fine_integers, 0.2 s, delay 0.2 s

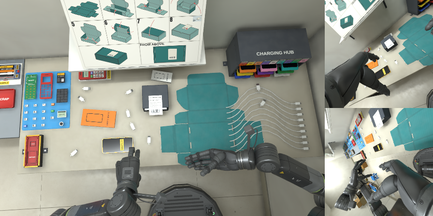R 405 17 1151, -33 93 15, 37 28 -88, 96, tips 15 -12 123, 21 106 124, 4 106 125, -13 107 122, -28 104 102. L 409 219 1082, 0 0 -100, -100 0 0, 96, tips 15 12 123, 24 -105 124, 6 -106 125, -10 -40 66, -21 -39 60. Base. Camera 421 124 1984, 22 -1 -98, -6 -100 0
40541,1657,115116,-13047,-5547,-985,9600,1499,-1206,12306,2111,10566,12424,395,10634,12532,-1254,10671,12162,-2816,10438,10222,40939,21939,108206,22194,-22182,-49,9600,1511,1230,12299,2387,-10538,12435,595,-10619,12530,-998,-3986,6610,-2141,-3916,6008,0,0,0

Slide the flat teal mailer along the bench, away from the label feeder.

51466,-1874,121347,-7516,4767,263,9600,1492,-1200,12307,2112,10562,12425,393,10631,12533,-1256,10666,12164,-2816,10434,10224,40934,21936,108199,22189,-22180,-41,9600,1507,1201,12308,2307,-10566,12423,600,-10620,12530,-1003,-3980,6615,-2117,-3927,6005,0,-5,1
